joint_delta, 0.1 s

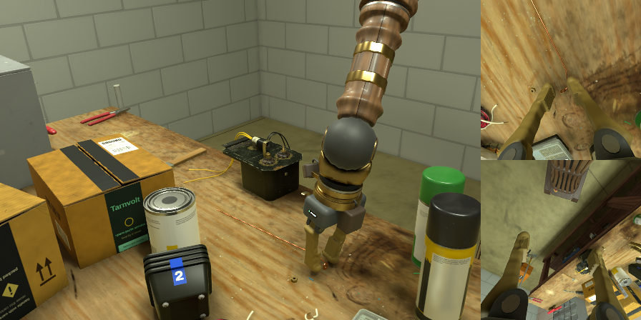R joints 130 9 80 96 128 84 -99, 363 28 382, 0 0 -100, 0 100 0, 100. L joints 103 19 -39 81 74 -43 55, 436 546 23, 17 -6 -98, -56 -83 -5, 23. Torso joints 460. Camera 322 1119 468, 36 -83 -42, -93 -37 -6

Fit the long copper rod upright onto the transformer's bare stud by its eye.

L493503504492501501501500
